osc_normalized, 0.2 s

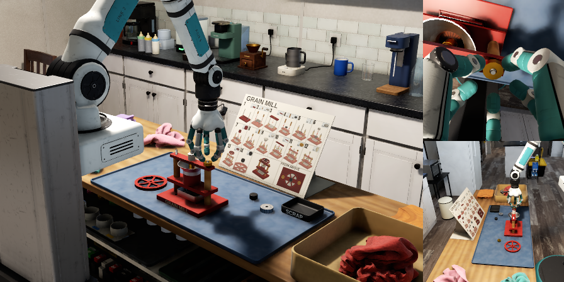R 508 -28 196, 0 0 -100, -72 -69 0, 42, tips 0 -29 147, 27 -9 146, 17 23 146, -17 24 146, -27 -9 146. Base. Camera -710 -1021 804, 73 59 -34, 63 -78 0

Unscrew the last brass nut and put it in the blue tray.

[0.003, -0.005, -0.061, 0.000, 0.000, 0.000, 0.47, 0.000, 0.000, 0.000, 0.000, 0.000, 0.000, 0.000, 0.000, 0.000, 0.000, 0.000, 0.000, 0.000, 0.000, 0.000, 0.000, 0.000, 0.000]
